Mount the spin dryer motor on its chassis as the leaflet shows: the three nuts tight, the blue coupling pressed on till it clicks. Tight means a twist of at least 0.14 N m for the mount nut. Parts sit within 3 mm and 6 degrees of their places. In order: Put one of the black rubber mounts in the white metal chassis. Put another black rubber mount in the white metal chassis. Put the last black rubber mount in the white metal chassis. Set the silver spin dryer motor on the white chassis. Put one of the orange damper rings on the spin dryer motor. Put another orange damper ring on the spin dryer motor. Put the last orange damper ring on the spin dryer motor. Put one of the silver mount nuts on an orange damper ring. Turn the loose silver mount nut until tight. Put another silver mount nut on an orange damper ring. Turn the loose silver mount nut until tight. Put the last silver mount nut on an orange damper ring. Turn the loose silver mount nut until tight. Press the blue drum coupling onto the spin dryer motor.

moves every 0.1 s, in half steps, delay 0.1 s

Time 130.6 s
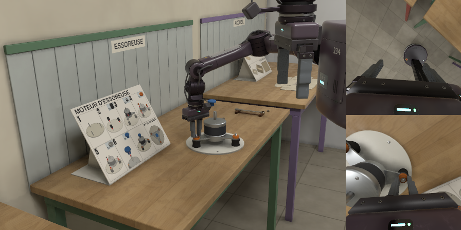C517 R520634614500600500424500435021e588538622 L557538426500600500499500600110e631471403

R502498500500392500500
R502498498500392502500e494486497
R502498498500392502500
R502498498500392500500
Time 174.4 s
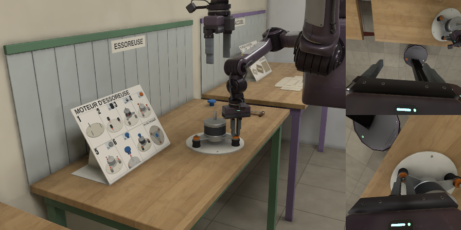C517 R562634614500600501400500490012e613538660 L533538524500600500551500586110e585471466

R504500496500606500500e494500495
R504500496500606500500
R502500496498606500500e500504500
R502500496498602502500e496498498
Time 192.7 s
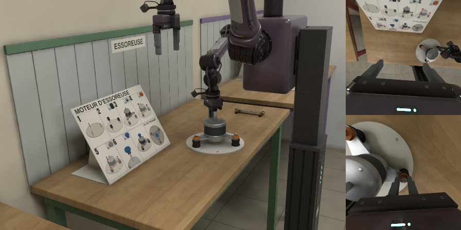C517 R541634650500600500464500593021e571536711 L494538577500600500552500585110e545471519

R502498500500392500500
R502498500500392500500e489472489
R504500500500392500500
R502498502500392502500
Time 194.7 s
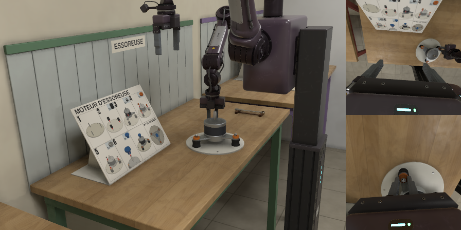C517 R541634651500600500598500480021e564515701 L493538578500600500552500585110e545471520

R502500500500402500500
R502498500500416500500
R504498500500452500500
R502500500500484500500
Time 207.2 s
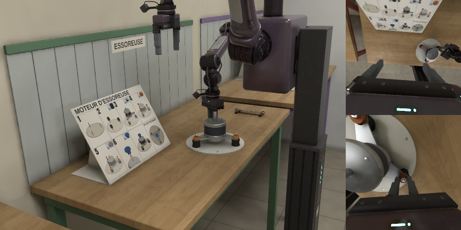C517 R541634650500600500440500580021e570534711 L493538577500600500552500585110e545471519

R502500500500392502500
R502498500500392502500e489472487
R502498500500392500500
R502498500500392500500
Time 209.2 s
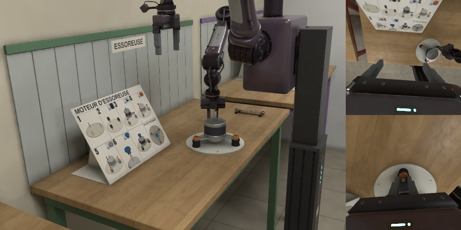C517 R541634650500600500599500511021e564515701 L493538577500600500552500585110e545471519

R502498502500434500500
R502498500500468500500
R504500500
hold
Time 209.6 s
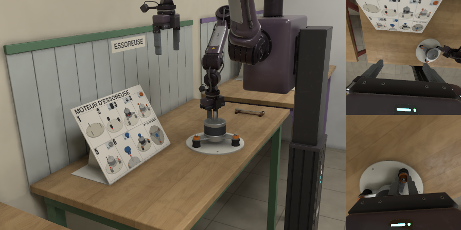C517 R541634650500600500582500557021e564515701 L493538578500600500552500585110e545471519

R502500500500502502479
R502498500
R504498500500500500500
hold
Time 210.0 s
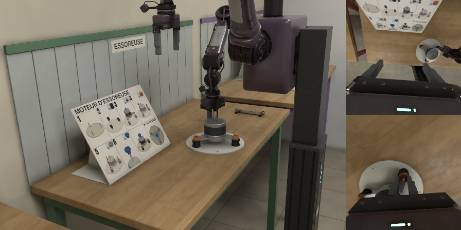C517 R541634650500600500582500557021e564515701 L493538577500600500552500585110e545471519

hold
hold
R502500500500520500500
R502500500500552500500
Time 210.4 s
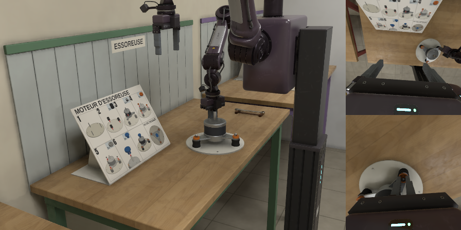C517 R541634650500600500582500557012e564515701 L493538577500600500552500585110e545471519

R502500500500580500500
R502500500500598500500
R502500500500606500500
R502500500500608500500
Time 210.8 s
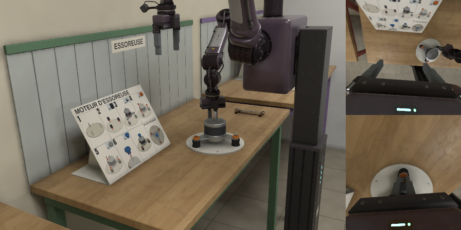C517 R541634650500600500600500505012e565520704 L493538577500600500552500585110e545471519

R504500500500610500500
R504500500500610500500e509526513
R504500500500608500500
R504500500500608500500
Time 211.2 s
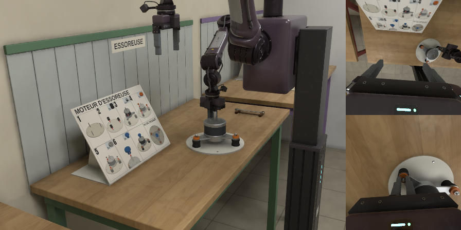C517 R541634650500600500570500429012e567526707 L493538577500600500552500585110e545471519

R504500500500608502500
R504500500500608502500e509522509
R504500498500608500500
R504500498500608500500
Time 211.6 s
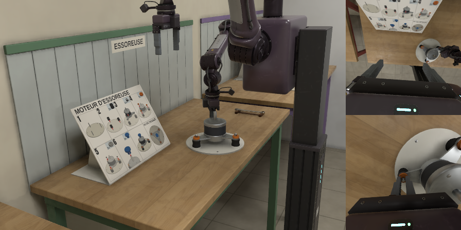C517 R541634651500600500495500400012e569532710 L493538578500600500552500585110e545471520

R504500498498608500500
R504500498498608500500e508520505
R504500498500610500500e502508502
R504500498500610500500e500498502
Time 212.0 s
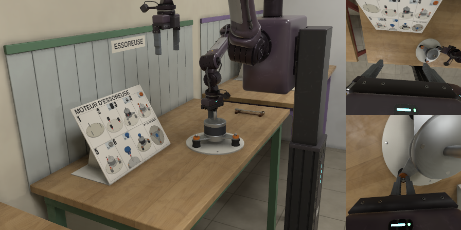C517 R541634651500600500423500436012e571537711 L493538578500600500552500585110e545471519

R504500498498608500500
R504500498498608500500e500496500
R502500498500608500500e496492500
R502500498500608500500
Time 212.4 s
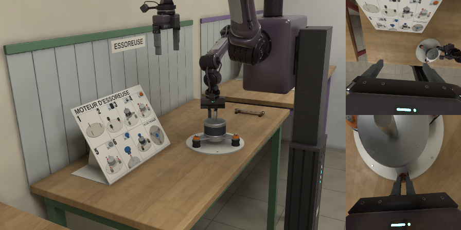C517 R541634651500600500401500515012e571537711 L493538578500600500552500585110e545471520

R502500498500604500500e498502498
R502500498498594500500e498492498
R502500498498568500500
R502500498500532500500
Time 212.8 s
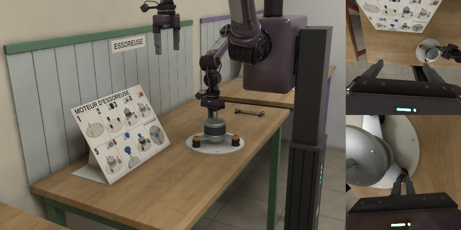C517 R541634651500600500439500579012e571537711 L494538578500600500552500585110e545471519

R502500498500510500500
hold
hold
R502500498500530502500
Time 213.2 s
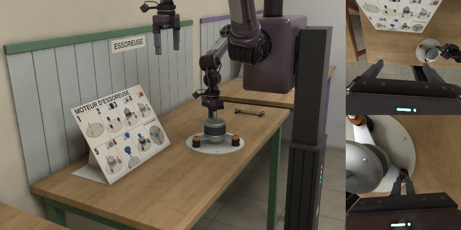C517 R541634651500600500450500587012e571537711 L493538578500600500552500585110e545471519

R502500498500552500500
R504500500500538500500
hold
R504500498500504500500
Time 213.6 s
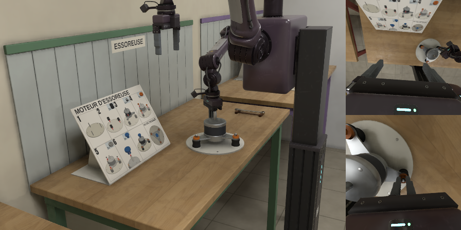C517 R541634651500600500472500596013e572539712 L493538578500600500552500585110e545471519

hold
R504500498500502500515
R504500498500502500513
hold
hold
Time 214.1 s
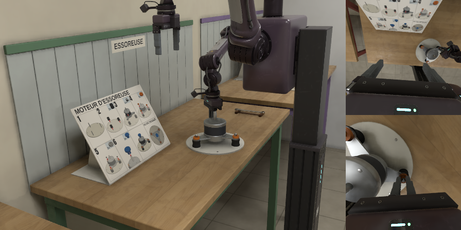C517 R541634650500600500473500596019e572539712 L493538578500600500552500585110e545471519

R502498502
R500492502e496484498
R502484502e496470500
R503476508500498500500e502464504
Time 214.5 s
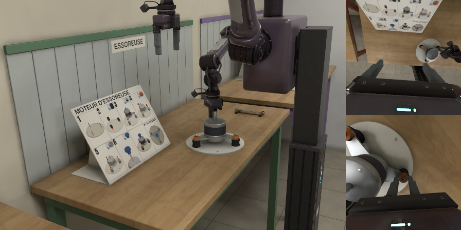C517 R541634651500600500474500597026e571538711 L493538578500600500552500585110e545471519

R504468521500494500540e515466512
R506466541500490500540e535466528
R509470565500484500540
R511476588500478500540
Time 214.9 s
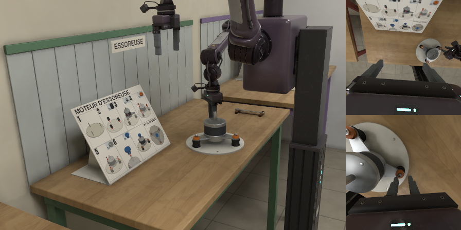C517 R542628655500600500470500595026e575530714 L493538577500600500552500585110e545471519

R513482602500476500540
R513486608500474500536
R511488610500474500500e581482529
R511492610500474500500e576486522
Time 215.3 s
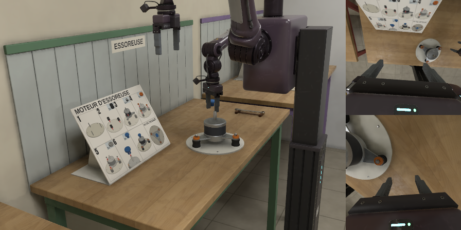C517 R544623677500600500453500588070e593526724 L494538578500600500552500585110e545471519

R511498608500472500500e563494515
R513504608502472500500
R511508608502474500500
R511510608502474500500
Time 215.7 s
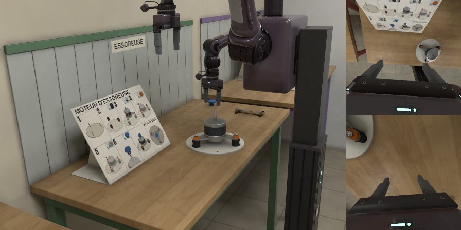C517 R546623701500600499436500577078e609524727 L494538578500600500552500585110e545471519

R511508608502472500500
R513508608500472500500e518500502
R511510608500474500500e508498501
R511510608502474500500e498500500
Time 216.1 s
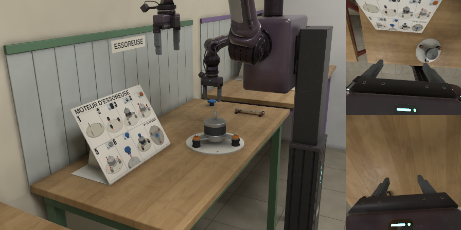C517 R549625726500600499421501562078e616525728 L494538578500600500552500585110e545471519

R511508606502474500500e492514501
R509508606502474500500
R511510606502472500500
R509510602502474502500e462520496
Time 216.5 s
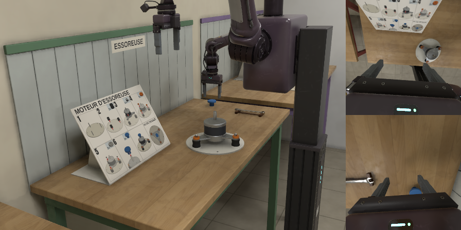C517 R551628750500600499411501545078e614527728 L494538578500600500552500585110e545471519

R510512594502476500500e458522498
R508512573502482500500e456526495
R505512549502488500500e462528494
R505512525502492500500e476520496
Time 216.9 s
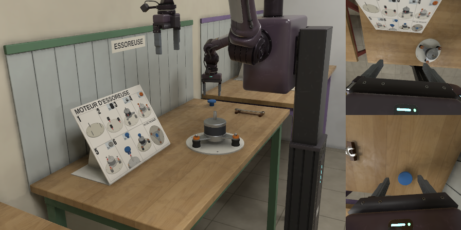C517 R553631771500600499404500529078e606531728 L494538578500600500552500585110e545471519

R501508508
hold
R500500496500500500500
hold
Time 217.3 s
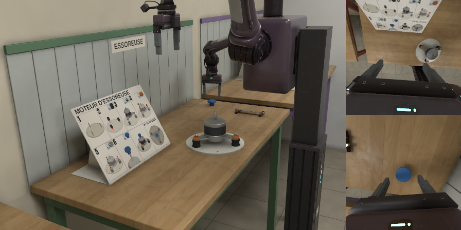C517 R553634774500600500403500525078e604534727 L494538578500600500552500585110e545471519

hold
hold
hold
R502496496
hold
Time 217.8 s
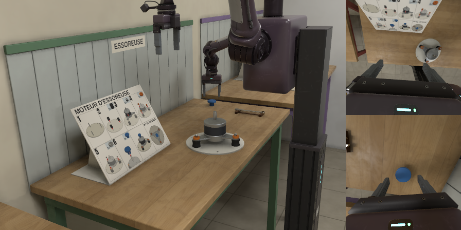C517 R553634774500600500403500525078e603534727 L494538578500600500552500585110e545471519

R502496496
hold
hold
R500504496
R500512496
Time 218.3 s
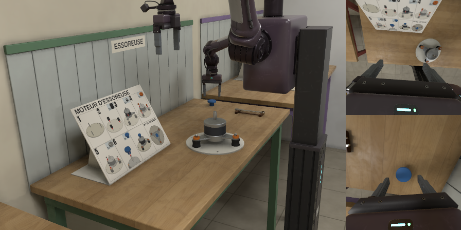C517 R553633774500600500403500525078e604534727 L494538578500600500552500585110e545471519

R502522496
R502530498
R502532498
R502528496
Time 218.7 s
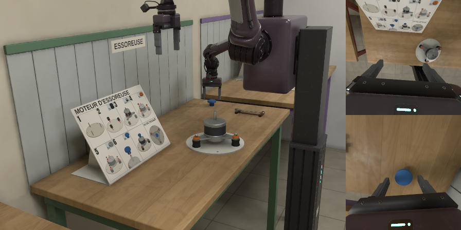C517 R553639774500600500403500525078e602537727 L494538578500600500552500585110e545471519

R500518496
R500508496
hold
R502498498
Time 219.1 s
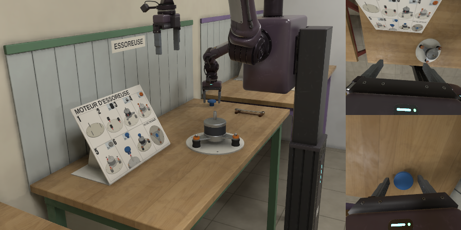C517 R553643774500600500403500525078e601540726 L494538578500600500552500585110e545471519

R502498498
hold
R502498496500500500460
R502498496500500500460
R502498498500500500460
hold
R500496496500500500460
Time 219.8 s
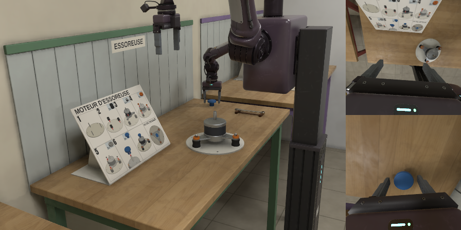C517 R553643774500600500403500525068e601540726 L494538578500600500552500585110e545471519

R500496496500500500460
R502498498502500500490
R502498496502500500490
R503496494500500500490
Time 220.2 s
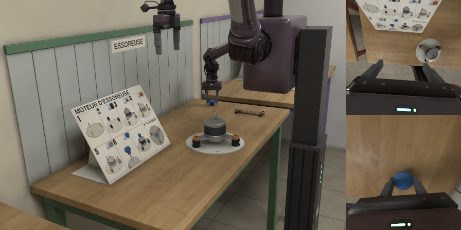C517 R553643774500600500403500525049e601540726 L494538578500600500552500585110e545471519

R501492486500500500490
R499486474
R497474453
R495464433
